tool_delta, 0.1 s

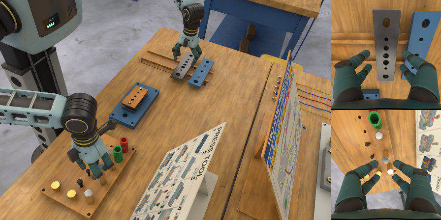R -148 659 370, 0 100 0, 77 0 -64, 30, tips 19 -23 131, 19 23 131, -19 23 131, -19 -22 131. L 146 737 976, 0 100 0, 91 0 -42, 67, tips 19 41 131, 19 -41 131, -19 -41 131, -19 41 131. Camera 803, 5 74 67, 100 -7 0

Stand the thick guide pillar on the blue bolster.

R500500527500500500501t500500500i500500500m500500500r500500500 L499500501500500500501t500501500i500500500m500500500r500500500
